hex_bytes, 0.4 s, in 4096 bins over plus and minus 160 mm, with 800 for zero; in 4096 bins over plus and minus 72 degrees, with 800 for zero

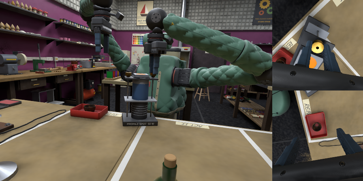R -148 -31 725, 1 100 0, -17 0 -99, 80. L 78 50 702, 0 100 0, 36 0 -93, 24. Base. Camera 280, 1 19 98, 100 -4 0

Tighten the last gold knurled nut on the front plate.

8008008008008008004548008008008058016D8A42800800800
